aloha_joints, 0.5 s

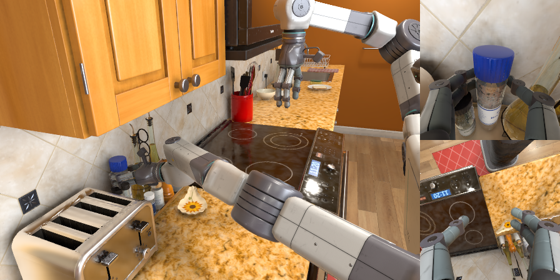R joints -2 134 39 96 -43 103 133, 419 -239 394, 0 0 -100, 20 98 0, 74, tips 0 -46 146, 12 45 147, -12 45 147. L joints 107 -17 -125 27 -134 40 -3, 907 -45 157, 98 3 -21, 4 -100 0, 48, tips 0 36 145, 12 -29 146, -12 -30 146. Torso joints 224. Camera 282 602 610, 39 -84 -38, -91 -41 -4
[1.874, -0.288, -2.175, 0.466, -2.342, 0.693, -0.044, 0.38, 0.000, 0.036, 0.145, 0.012, -0.029, 0.146, -0.012, -0.030, 0.146, -0.039, 2.332, 0.689, 1.669, -0.748, 1.798, 2.321, 0.59, 0.000, -0.046, 0.146, 0.012, 0.045, 0.147, -0.012, 0.045, 0.147, 0.224]

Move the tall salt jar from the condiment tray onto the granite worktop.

[1.879, -0.287, -2.173, 0.469, -2.339, 0.694, -0.047, 0.22, 0.000, -0.007, 0.126, 0.012, 0.004, 0.133, -0.012, 0.003, 0.134, -0.039, 2.331, 0.689, 1.669, -0.748, 1.798, 2.322, 0.59, 0.000, -0.046, 0.146, 0.012, 0.045, 0.147, -0.012, 0.045, 0.147, 0.224]
